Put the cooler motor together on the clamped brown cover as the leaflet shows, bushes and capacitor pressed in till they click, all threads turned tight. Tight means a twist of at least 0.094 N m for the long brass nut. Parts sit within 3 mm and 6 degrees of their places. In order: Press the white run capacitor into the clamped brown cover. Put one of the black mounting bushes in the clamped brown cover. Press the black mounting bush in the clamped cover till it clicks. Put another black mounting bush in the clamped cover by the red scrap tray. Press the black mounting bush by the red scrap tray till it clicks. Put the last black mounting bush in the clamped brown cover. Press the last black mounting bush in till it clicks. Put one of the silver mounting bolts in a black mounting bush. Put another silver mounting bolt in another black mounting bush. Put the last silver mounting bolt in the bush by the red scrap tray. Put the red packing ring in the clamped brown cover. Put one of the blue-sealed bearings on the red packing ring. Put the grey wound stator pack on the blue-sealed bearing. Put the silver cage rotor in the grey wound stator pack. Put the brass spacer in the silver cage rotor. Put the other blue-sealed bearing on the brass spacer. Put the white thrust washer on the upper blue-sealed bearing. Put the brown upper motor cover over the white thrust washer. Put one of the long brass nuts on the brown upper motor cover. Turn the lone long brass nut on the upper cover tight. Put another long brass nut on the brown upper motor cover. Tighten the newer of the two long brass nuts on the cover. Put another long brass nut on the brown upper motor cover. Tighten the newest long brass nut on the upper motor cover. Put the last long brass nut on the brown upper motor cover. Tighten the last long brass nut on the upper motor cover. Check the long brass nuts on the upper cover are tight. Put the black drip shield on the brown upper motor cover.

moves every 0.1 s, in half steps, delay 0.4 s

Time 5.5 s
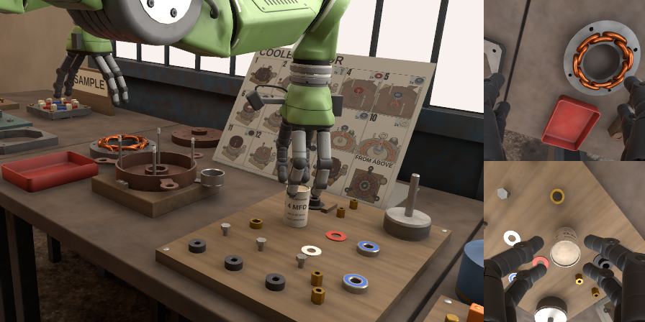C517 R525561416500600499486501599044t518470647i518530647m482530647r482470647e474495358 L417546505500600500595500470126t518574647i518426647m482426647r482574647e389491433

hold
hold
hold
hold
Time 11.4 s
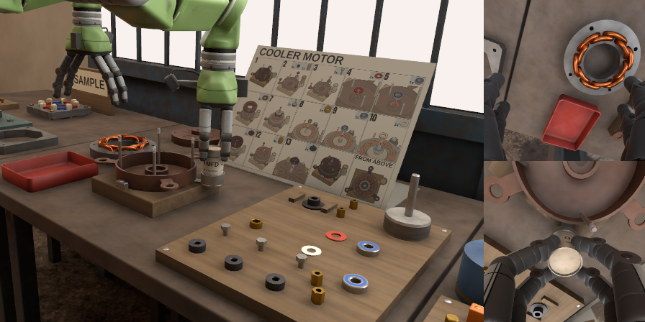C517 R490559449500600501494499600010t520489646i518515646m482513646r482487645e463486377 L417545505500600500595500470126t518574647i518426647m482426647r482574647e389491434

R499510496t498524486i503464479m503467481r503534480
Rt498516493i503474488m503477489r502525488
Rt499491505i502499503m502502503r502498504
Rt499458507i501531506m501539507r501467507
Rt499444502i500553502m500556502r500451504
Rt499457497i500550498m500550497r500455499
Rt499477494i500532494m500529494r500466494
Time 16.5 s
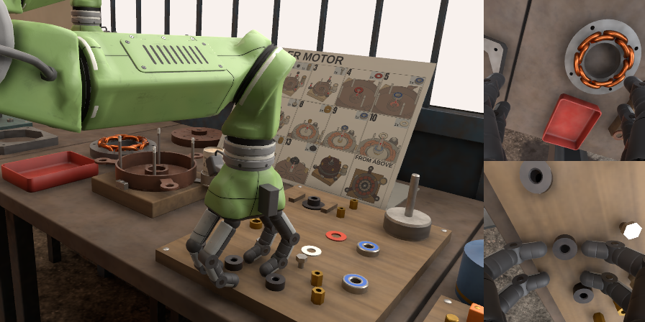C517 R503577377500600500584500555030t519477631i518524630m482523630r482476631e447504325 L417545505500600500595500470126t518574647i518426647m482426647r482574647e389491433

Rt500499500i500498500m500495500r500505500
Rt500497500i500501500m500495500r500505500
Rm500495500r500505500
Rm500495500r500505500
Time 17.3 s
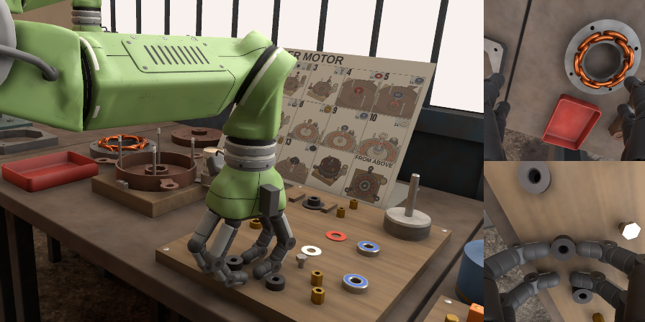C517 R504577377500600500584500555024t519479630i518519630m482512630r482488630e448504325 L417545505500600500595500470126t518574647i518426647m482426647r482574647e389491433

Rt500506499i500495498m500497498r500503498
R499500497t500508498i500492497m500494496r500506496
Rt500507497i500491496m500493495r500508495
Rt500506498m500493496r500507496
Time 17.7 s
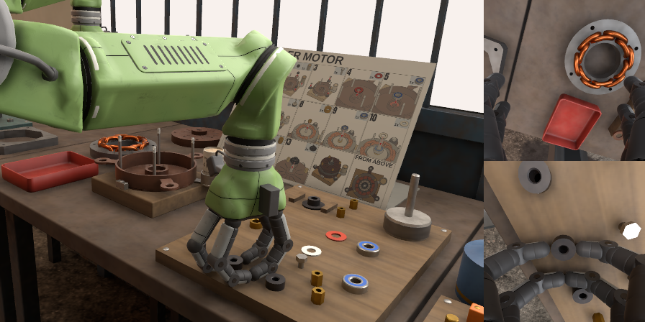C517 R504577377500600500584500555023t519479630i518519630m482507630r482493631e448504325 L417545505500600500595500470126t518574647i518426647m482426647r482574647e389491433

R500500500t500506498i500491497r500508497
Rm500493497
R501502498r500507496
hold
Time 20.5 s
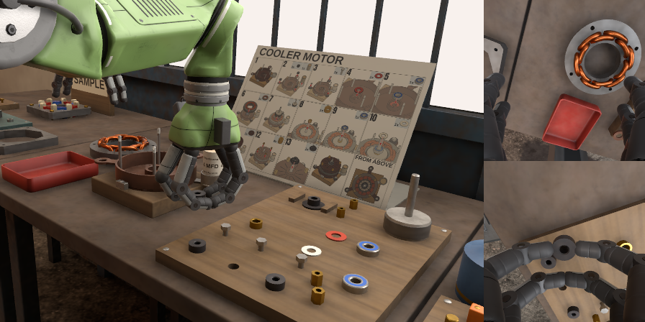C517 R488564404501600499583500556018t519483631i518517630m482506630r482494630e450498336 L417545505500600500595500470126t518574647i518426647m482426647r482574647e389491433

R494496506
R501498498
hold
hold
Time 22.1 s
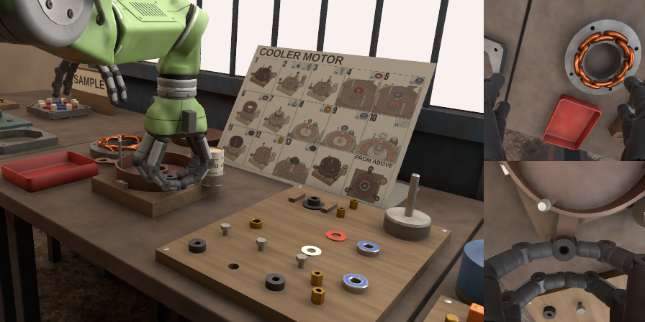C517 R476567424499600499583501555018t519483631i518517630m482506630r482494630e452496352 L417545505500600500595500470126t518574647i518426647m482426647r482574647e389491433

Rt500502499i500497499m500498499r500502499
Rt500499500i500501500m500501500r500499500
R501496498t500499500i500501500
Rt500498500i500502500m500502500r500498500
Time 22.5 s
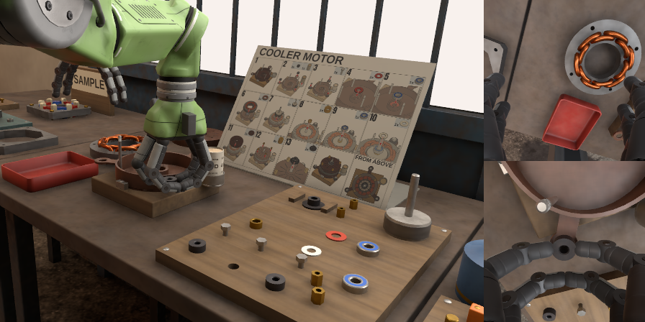C517 R476568424499600499583501556018t519483631i518517631m482506630r482494630e452496352 L417545505500600500595500470126t518574647i518426647m482426647r482574647e389491433

Rt500498500i500502500m500502500r500498500
Rt500495500i500505500m500507500r500493500
Rt500494500i500507500m500514500r500486500
Rt500497499i500504499
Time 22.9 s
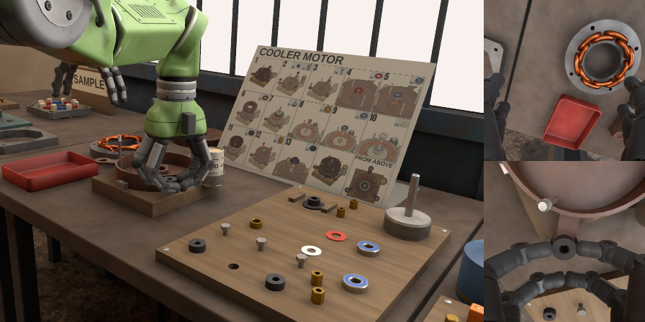C517 R476567424499600499583501555021t519481631i518519631m482507630r482493630e452496352 L417545505500600500595500470126t518574647i518426647m482426647r482574647e389491433

Rt500501499i500500499
Rt500502500i500498500r500496500
Ri500498500
hold
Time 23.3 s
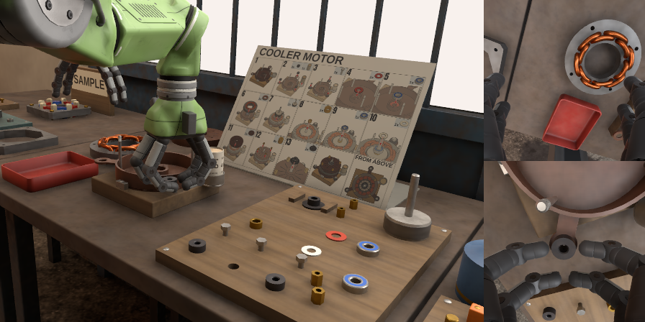C517 R476567424499600499583501555033t519476631i518524631m482517630r482483630e452496352 L417545505500600500595500470126t518574647i518426647m482426647r482574647e389491433

R499498497
R499492497
R499484497503502499500
R501482498
R501486498500500500500
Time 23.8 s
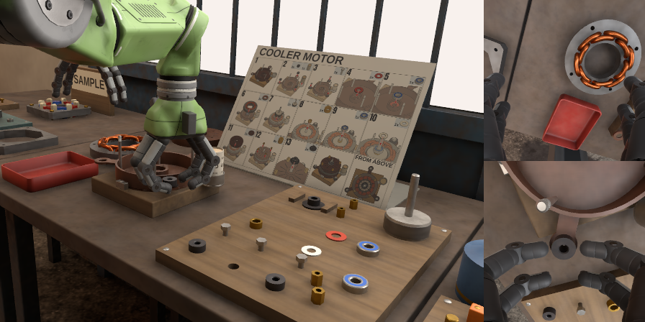C517 R476567424499600499583501555030t519477631i518523630m482522630r482478630e452496352 L417545505500600500595500470126t518574647i518426647m482426647r482574647e389491433

hold
R499498497
hold
hold
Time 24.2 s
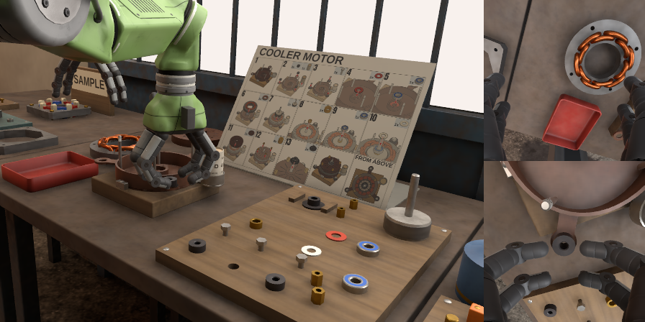C517 R476565424500600501584500555029t519477631i518523630m482522630r482477630e451495351 L417545505500600500595500470126t518574647i518426647m482426647r482574647e389491433

Rt500503500i500497500m500497500r500503500
R501498496t500505500i500495500m500495500r500505500
Ri500495500
Rt500503500i500495500m500495500r500505500
Rt500502500i500495500m500495500r500505500
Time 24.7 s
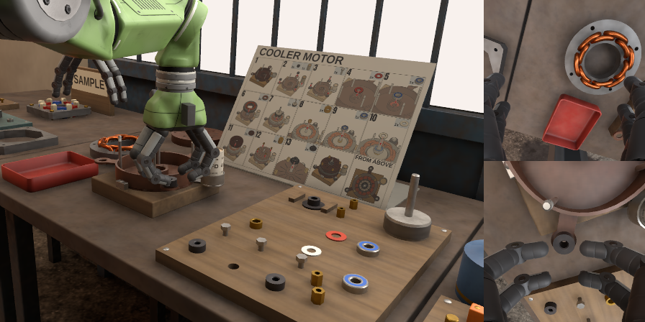C517 R476564424500600500584500555028t519478631i518522630m482522630r482478630e451495351 L417545505500600500595500470126t518574647i518426647m482426647r482574647e389491433

Rt500503500i500495500m500495500r500505500
Rt500503500i500495500m500495500r500505500
Rt500504500i500495500m500495500r500505500
Rt500504500m500497500
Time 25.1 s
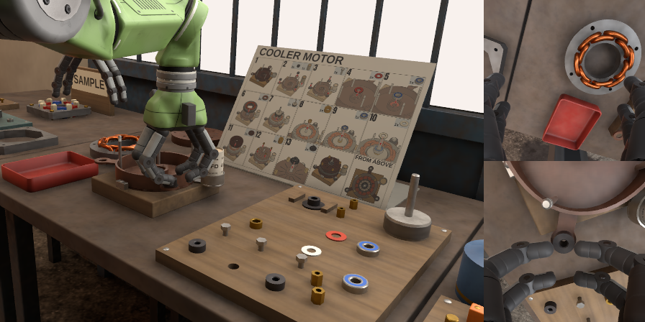C517 R476564424500600500584500555017t519483631i518516630m482516630r482484630e451495351 L417545505500600500595500470126t518574647i518426647m482426647r482574647e389491433

Rt500504500
R499500497t500501499i500497499m500497499r500503499
R499504497t500504497i500492496m500492496r500508496
R499510497t500501499i500499499m500499499r500501499
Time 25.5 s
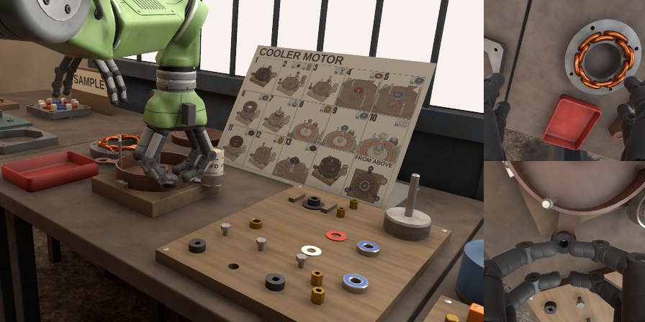C517 R476564424500600500584500555008t519487631i518511631m482511630r482489631e451495351 L417545505500600500595500470126t518574647i518426647m482426647r482574647e389491433

R501512498t500501501i500502501m500502501r500498501
R501512498
R501514498i500503502r500498501
R501518496 L501498498
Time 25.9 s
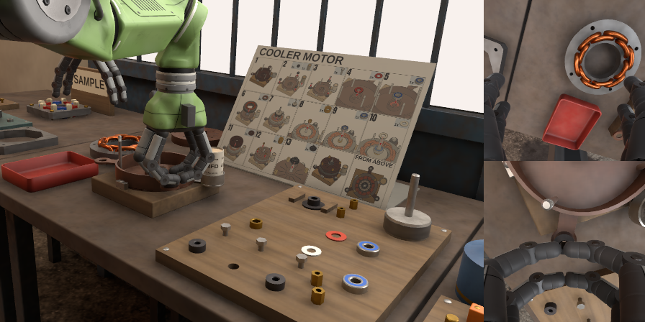C517 R476565424500600500584500555000t519491629i518506628m482507629r482493629e451495351 L417545505500600500595500470126t518574647i518426647m482426647r482574647e389491433

R501520496t500499503i500504503
R501520496i500504504
R501522496t500498503i500503503r500501500
Rt500500501i500499501m500497498r500504498
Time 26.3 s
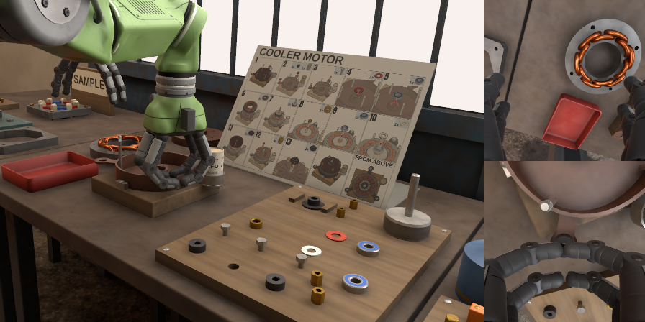C517 R476566425500600501583500555000t518491629i518507628m482509630r482491630e452496351 L416545504500600500595500470126t518574647i518426647m482426647r482574647e389491433

Rt500502500i500496499m500494496r500507496
R499520496t500504499i500494498m500492495r500508495
Rm500493497
Rt500503501i500497500r500505497
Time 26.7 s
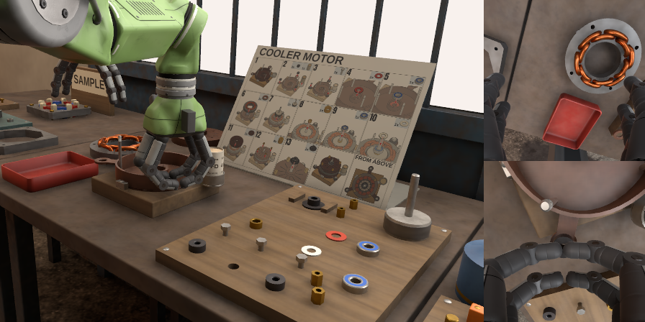C517 R476567425499600502583500555000t518491628i518507628m482508630r482492630e452496351 L416545504500600500595500470126t518574647i518426647m482426647r482574647e389491433

R498512493496498499500t500502502m500495498
R502490488496490499500t500498503i500503502m500500499r500500499
R510470478496476499500t500489505i500512504m500511501r500489501
R521466463498446499500t500484504i500518503m500518502r500483502
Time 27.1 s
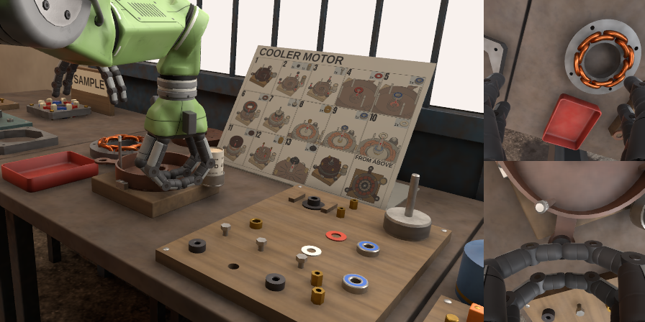C517 R476567425499600502583500555000t518492626i518504626m482506628r482494628e452496351 L417545505500600500595500470126t518574647i518426647m482426647r482574647e389491433

R531480447497418501500t500486503i500516502m500516502r500484502
R534496440497406501500i500510501
R533504442500404500500
R531508443500402500500t500500499
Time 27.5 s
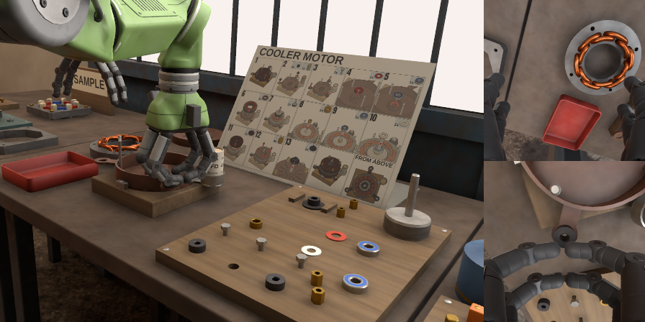C517 R478563422500600500575500566010t518486630i518511629m482511629r482488629e451496350 L417545505500600500595500470126t518574647i518426647m482426647r482574647e389491433

R529510442498402499500
R527512442498402499500
R522510442498406499500
R518508449498418499500
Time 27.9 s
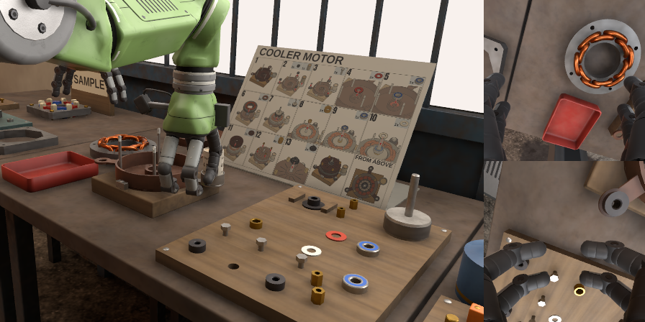C517 R485563408500600500506500600033t518475632i518524630m482524631r482476631e451499339 L417545505500600500595500470126t518574647i518426647m482426647r482574647e389491433

R512506460498434499500e494520481 Le502498501
R506504477498462499500
hold
R501500498500498500500
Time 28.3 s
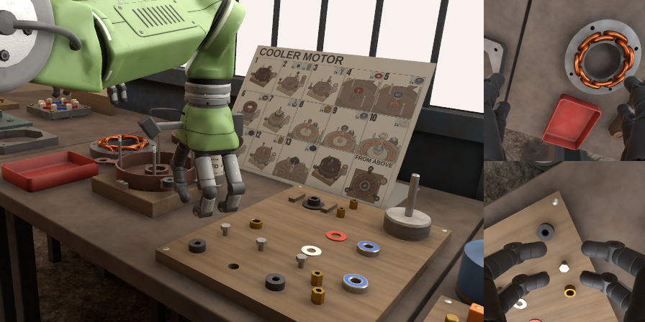C517 R490565397500600499442501581033t518476631i518525630m482524631r482476631e449503332 L417545505500600500595500470126t518574647i518426647m482426647r482574647e389491433

hold
hold
R500512500
R499528502502500501500
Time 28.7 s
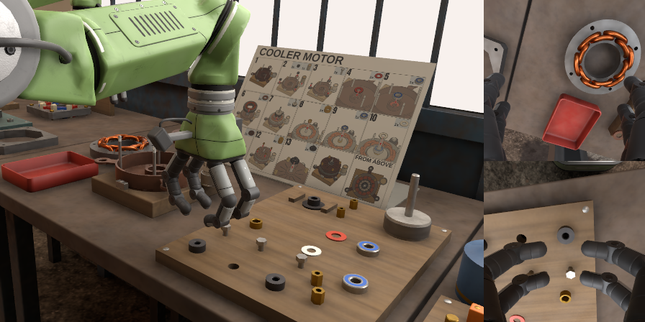C517 R491566394501600498429502570033t518476631i518525630m482524631r482476631e448505330 L417545505500600500595500470126t518574647i518426647m482426647r482574647e389491433

R499538502
R502540501
R501536498
R499528497
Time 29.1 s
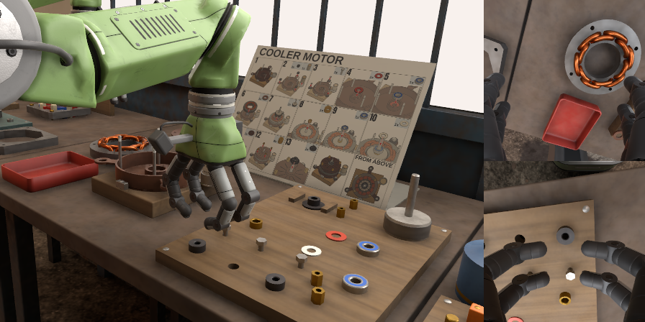C517 R491568394500600499429501570033t518476631i518525630m482524631r482476631e448506331 L417545505500600500595500470126t518574647i518426647m482426647r482574647e389491433

R499516497
hold
hold
R499500497502500501500
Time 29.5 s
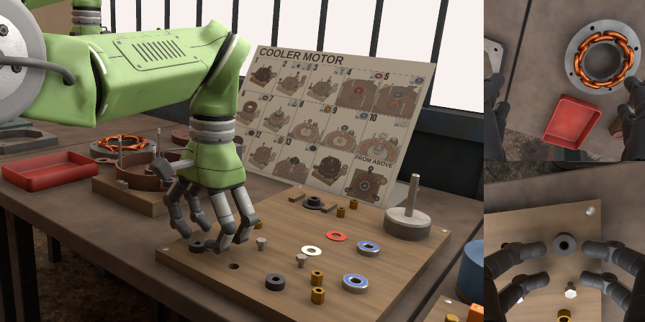C517 R492576395500600499429501570033t518476631i518525630m482524631r482476631e449508331 L417545505500600500595500470126t518574647i518426647m482426647r482574647e389491433

hold
Rt500506500i500495500m500495500r500505500
R499502497
Ri500495500r500505500
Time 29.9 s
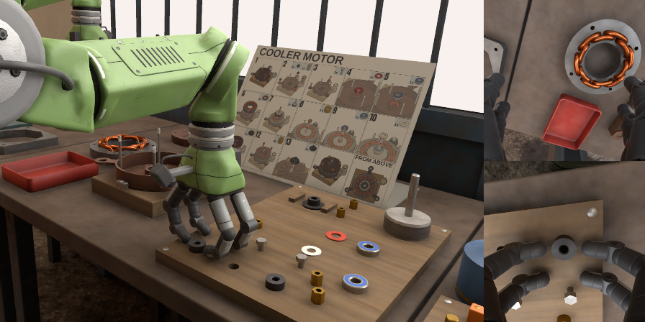C517 R491577395500600499429501570033t518476631i518525630m482524630r482476630e449509331 L417545505500600500595500470126t518574647i518426647m482426647r482574647e389491433

Rt500502500i500495500m500495500r500505500
Ri500495500r500505500
Rt500497500i500501500m500495500r500505500
Ri500501500m500495500r500505500
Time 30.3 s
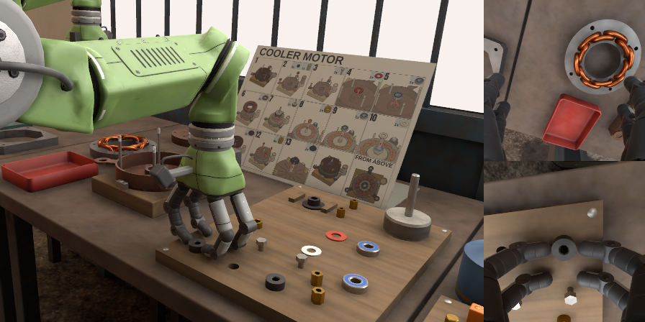C517 R491577395500600500429500570023t518481630i518520630m482520630r482480630e449509331 L417545505500600500595500470126t518574647i518426647m482426647r482574647e389491433

Rm500495500r500505500
Rm500496500r500504500
Rm500496500r500504500
Rm500496500r500504500
